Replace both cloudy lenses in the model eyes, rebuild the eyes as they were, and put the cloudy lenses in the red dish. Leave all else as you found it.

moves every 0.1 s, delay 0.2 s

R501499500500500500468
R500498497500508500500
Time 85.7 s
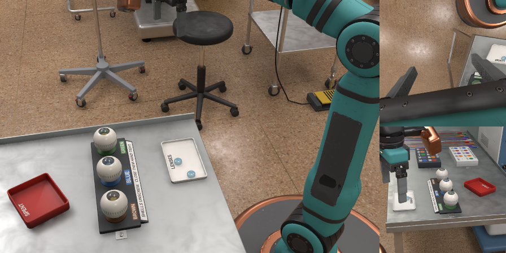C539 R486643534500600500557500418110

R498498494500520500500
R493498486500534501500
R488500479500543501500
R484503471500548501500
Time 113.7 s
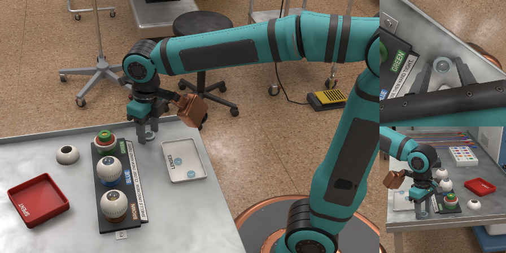C539 R473698483500600500549500587049

hold
R501490499
R500480498
R492466494499498501500
R481457488499496501495
R466457479500493500500
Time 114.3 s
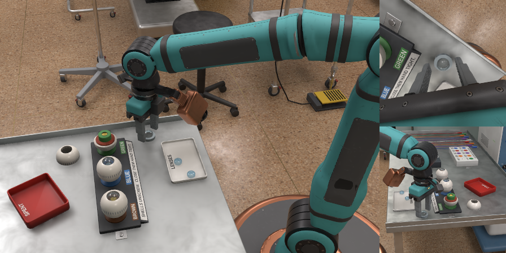C539 R473694482500600500549500587049

R455462473500492500500
R448473468500491500500
R448483468500491500500
R460497475500493501500
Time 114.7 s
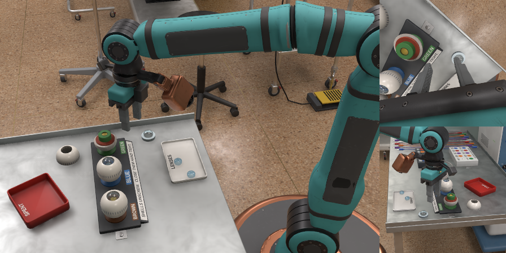C539 R459680474500600500541500591044

R474507484
R489508492499498501500
hold
hold
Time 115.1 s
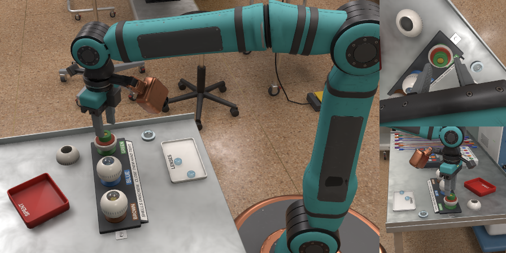C539 R448680467500600500536500593044

hold
hold
R501507500
R501514501
R501514501
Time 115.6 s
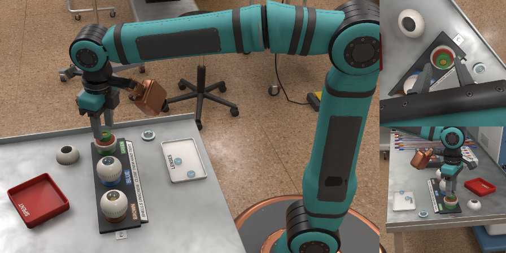C539 R447681467500600500535500594044

R502508500
hold
hold
R501499500
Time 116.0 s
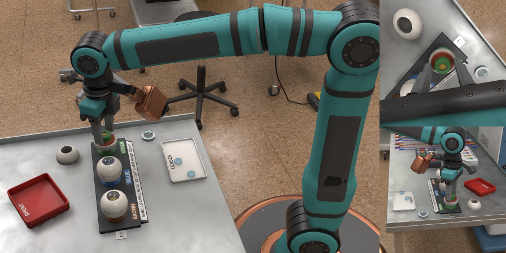C539 R448685467500600500535501594044

R501499500500500500484
hold
hold
hold
hold
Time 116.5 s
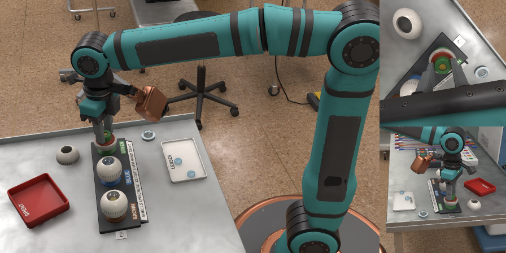C539 R447685467500600499535500594031

hold
R501488500
R504479499
R516478493501499500500
R531486486500498500500
R546500479500497500500
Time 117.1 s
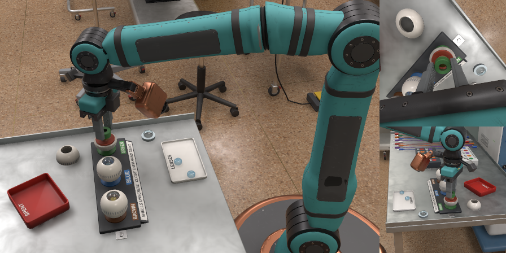C539 R449680467500600500535500594031

R554511476500496500500
R557523475500495500500
R554530475500495500500
R543533481500496500500
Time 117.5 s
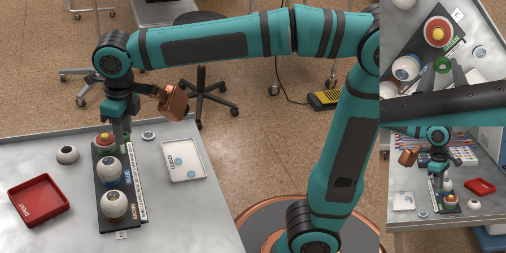C539 R463682460500600500532500595031

R530533486
R516526493
R507518497
R502509500499499500500
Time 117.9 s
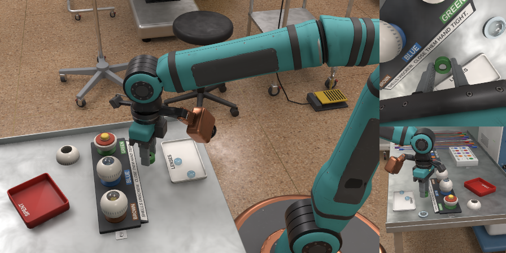C539 R476693454499600500528500596031

R501505500
R501502500
R501501500500500500513
hold
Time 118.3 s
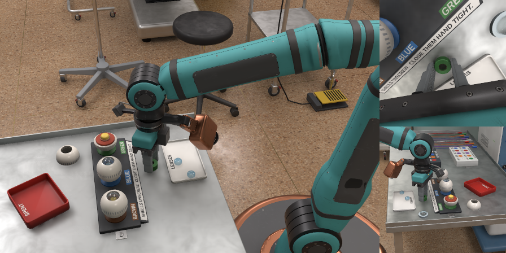C539 R477697454500600500527501596031

hold
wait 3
R501490500
R499480501
R487469507500502500500
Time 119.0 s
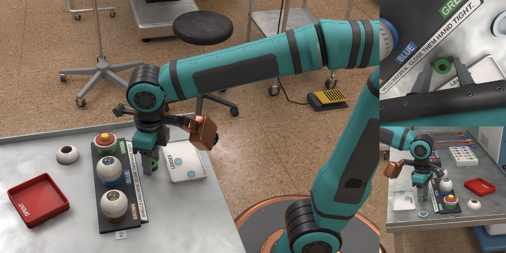C539 R477698454500600500527500596044

R472464514500503500487
R456464521500504500500
R447468525500505500500
R444474526500505500500
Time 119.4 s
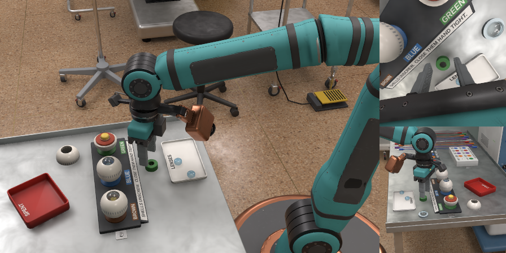C539 R474689455500600500528500596041

R445481526500505500500
R457493520
R473503513
R488506506501501501500
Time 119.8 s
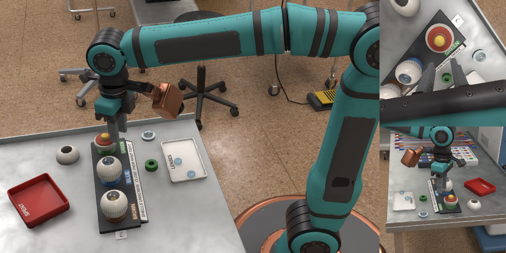C539 R455680464500600499534500594031

hold
hold
hold
R501506500
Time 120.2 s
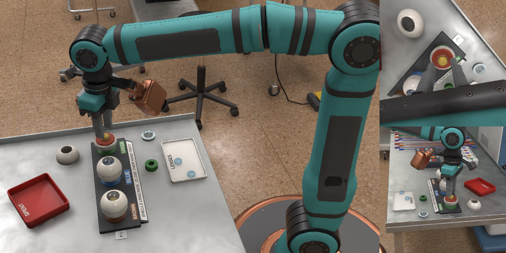C539 R447681467500600500535500594031

R501511500
R501511500
R501506500
hold
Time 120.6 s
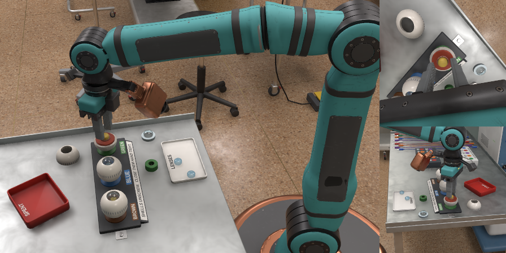C539 R447684467500600500535500594031

hold
R502499499500500500485
hold
hold
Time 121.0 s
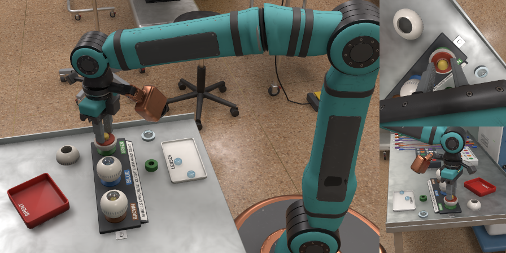C539 R447685467500600500535500594031

R501499500
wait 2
R501490500
R500482498500499500500
R492478486500497500500
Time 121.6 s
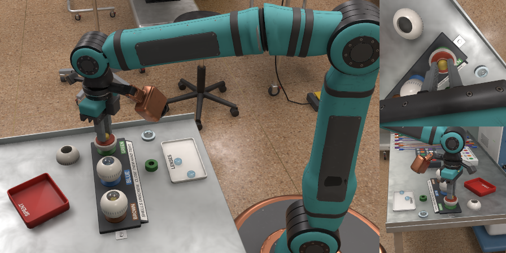C539 R447684467500600500535500594019

R482482472500494500500
R472491458500492500500
R468497451500490500500
R466502447500490500500
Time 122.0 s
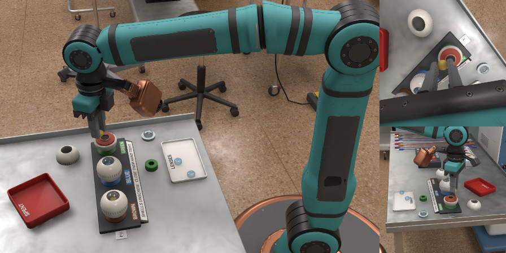C539 R442679460500600500530500595019

R466505447499490501500
R465508447499490501500
R466509447499490501500
R467512449500491500500
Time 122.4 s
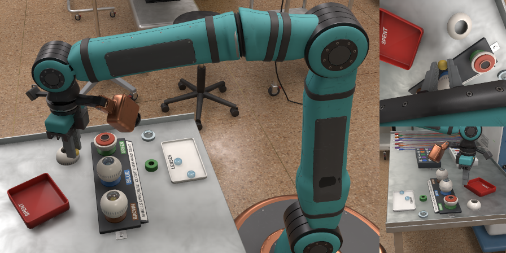C539 R430680442500600500519500598019

R469515453500493500500
R478517465500495500500
R487516479499497501500
R495511491
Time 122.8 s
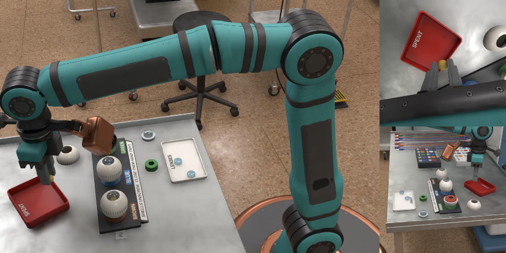C539 R420685427501600501510499599019

hold
hold
hold
hold
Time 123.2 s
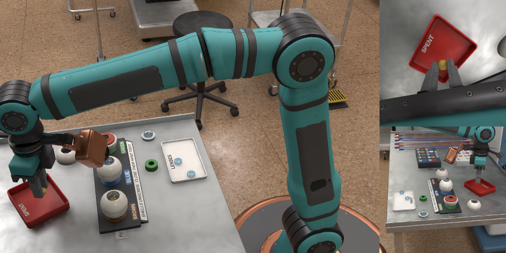C539 R418689423500600500508500600019

R502505499
R503512499
R502518499
R502517500
R501513500
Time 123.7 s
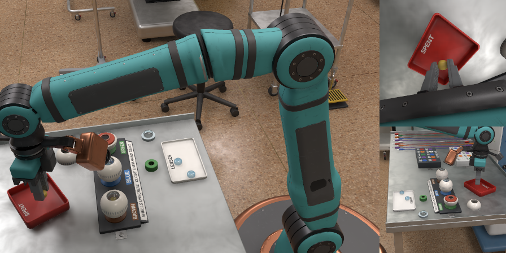C539 R418692423500600500508500600019

R501508500
hold
R501500500500500500512
hold
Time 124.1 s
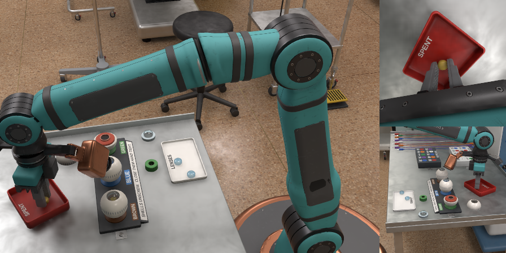C539 R418696423500600500508500600019

hold
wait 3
R502490499
R503480500
R510465503
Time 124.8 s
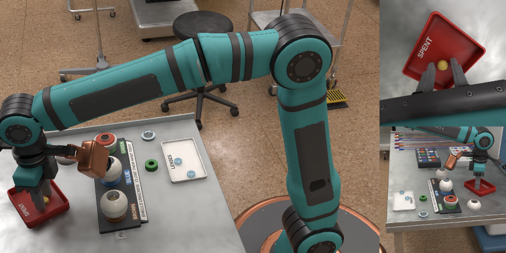C539 R418696423500600500508500600031

R520457508
R535457515500501500500
R548463520500502500500
R556473524500503500500
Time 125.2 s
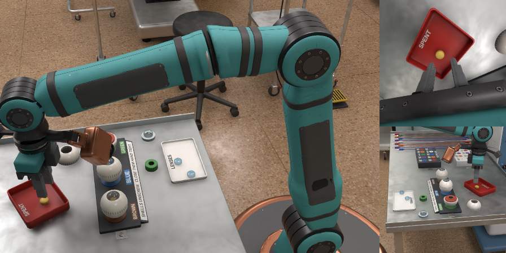C539 R423683425500600500509500600031

R561481525500504500500
R562488526501504500500
R563492526501504500500
R563496527501505500500
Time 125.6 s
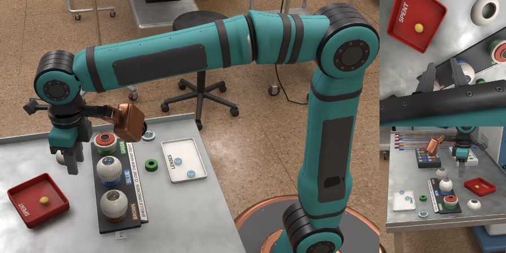C539 R443676434500600500513501599031

R563499527500505499500
R563503526500505499500
R563506526500506499500
R562510526500506500500
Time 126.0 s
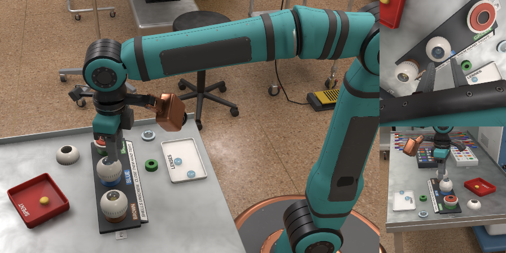C539 R464676443500600500518500598031

R561513526500507500500
R558520525500507500500
R552526522501507499500
R537528515501505499500
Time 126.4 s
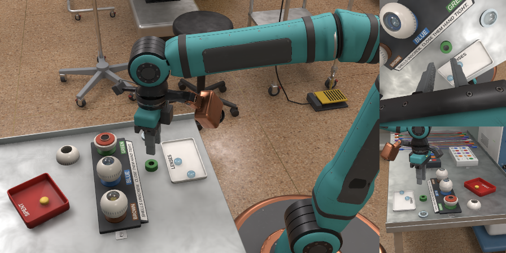C539 R482679451499600499525501597031

R521525509
R508516503
hold
hold
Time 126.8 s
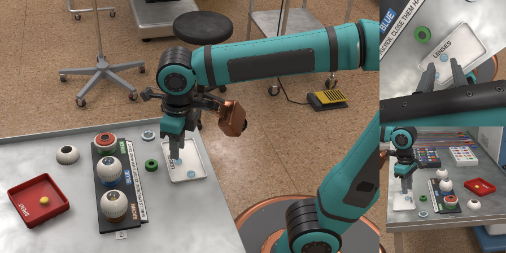C539 R494689456500600500530500595031

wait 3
R500499501
hold
hold
R501504502
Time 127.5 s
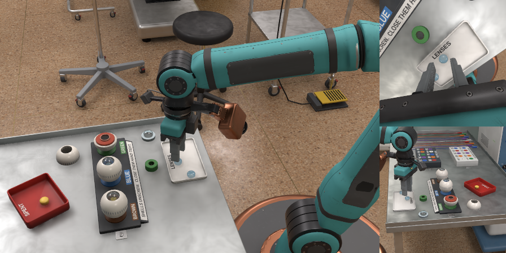C539 R494690456500600500530500595031

R501509502
R501514502
R501516501
R501512501
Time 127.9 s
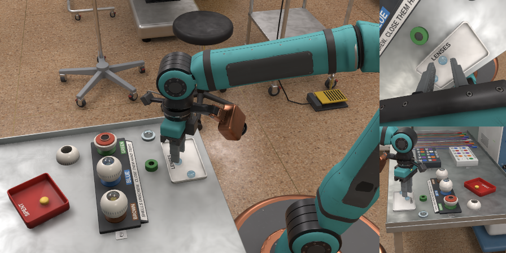C539 R494692457500600500530500595031

R501507501
hold
hold
hold
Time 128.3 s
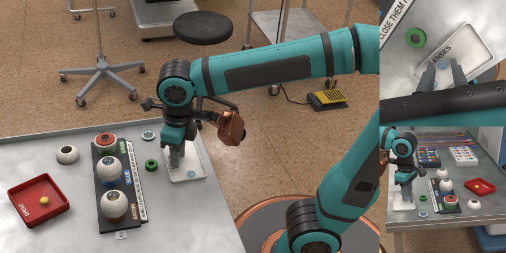C539 R494696457500600500530500595031

R501499500500500500485
hold
hold
hold
hold
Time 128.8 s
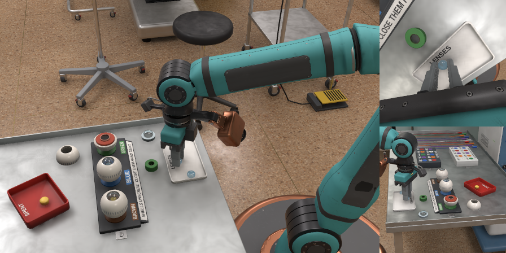C539 R494696457500600500530500595019

hold
R501490500
R498482501
R487474504500501501500
R472472507
R458474510500502500500
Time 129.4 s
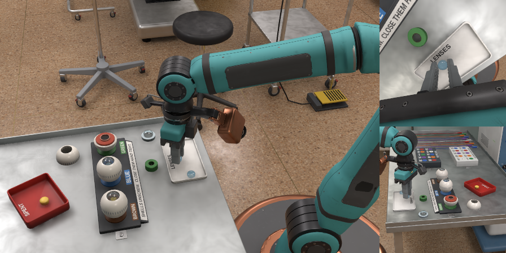C539 R493691457500600500530500595019

R449476512500502500500
R445480513500502500500
R444483514500502500500
R443485514500502500500
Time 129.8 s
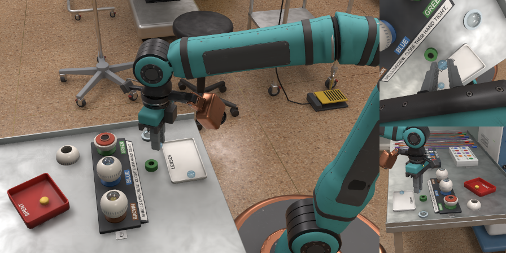C539 R479684460500600500532500595019

R443488514
R445491513500502501500
R451496512
R465503508
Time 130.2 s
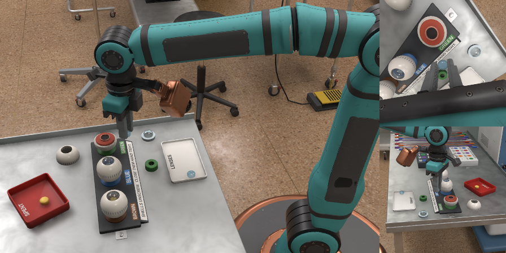C539 R457679465501600500534500594019

R480509504
R493509501
hold
R501501500
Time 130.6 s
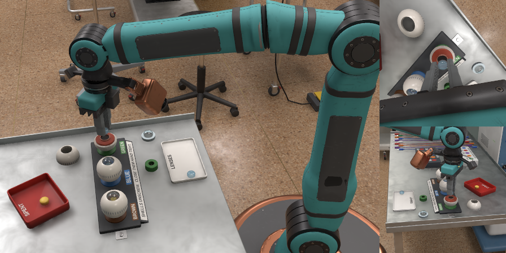C539 R447681467500600500535500594019

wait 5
R502499499
hold
hold
hold
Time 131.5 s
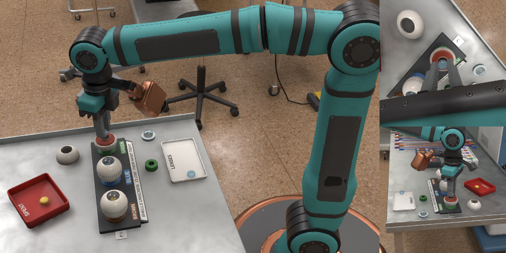C539 R447682467500600500535500594019

R501502500
R501506500
R501508500
R501506500
hold
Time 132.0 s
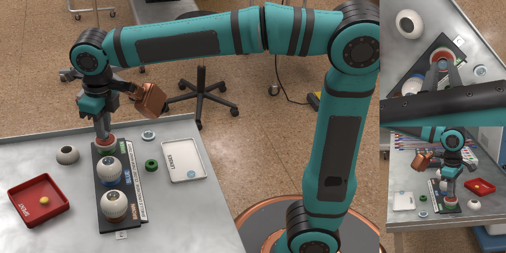C539 R447683467500600500535500594019

R501500499500500500512
hold
hold
hold
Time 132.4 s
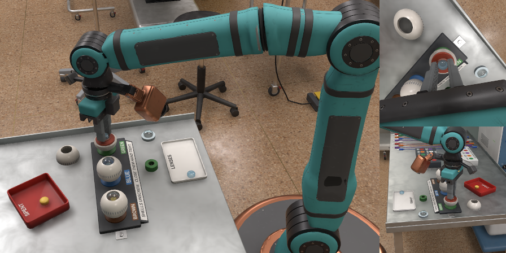C539 R447685467500600500535500594030

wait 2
R502490500
R504482499500500500513
R517479493500499500500
R533485486500498500500
R549496478500496500500
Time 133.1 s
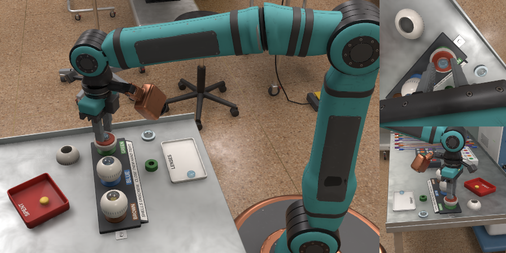C539 R448681467500600500535500594044

R558505474500496501500
R560515473500495500500
R557521475500495500500
R542523482
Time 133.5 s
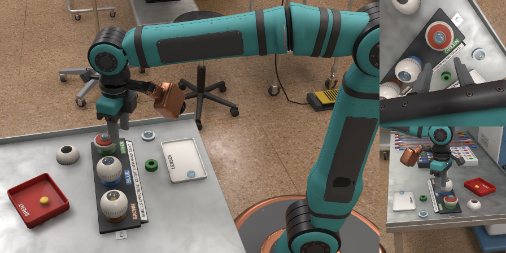C539 R463681460500600500531500595044

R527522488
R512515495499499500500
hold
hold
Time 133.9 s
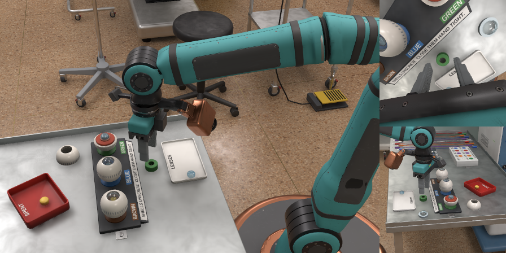C539 R477689454500600500527500596044

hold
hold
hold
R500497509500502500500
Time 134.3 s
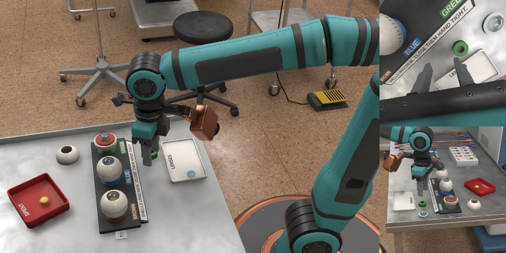C539 R477690454500600500527500596044

R500495520500505500500
R499492536500509500500
R498491544500511500500
R498497538501510500500
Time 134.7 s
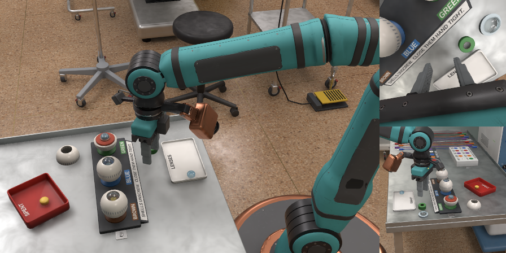C539 R477689456500600500529500596044

R499505525
R500508511501503500500
hold
R501500501
